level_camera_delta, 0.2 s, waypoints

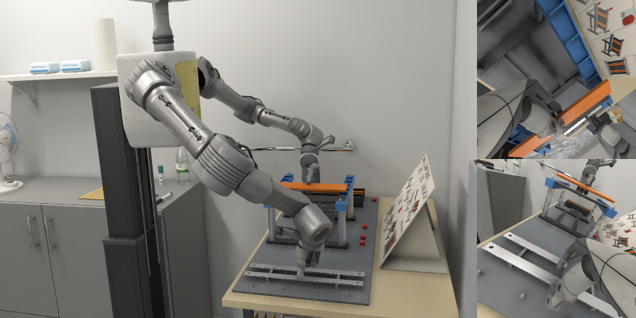R 140 649 1270, -20 98 6, 30 0 95, 18, tips 16 26 122, 17 75 124, 7 47 81, -11 44 71. L 216 487 1601, -31 16 -94, -11 -99 -13, 3, tips 17 -40 134, 25 -59 136, 6 -59 134, -12 -58 131. Base. Camera 687, -1 23 97, 100 6 0

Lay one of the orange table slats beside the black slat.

R500500500500500500501t500500500i500500500m500500500r500500500 L500505500500500500497t501481493i498511496m500505497r500502500 B500500500
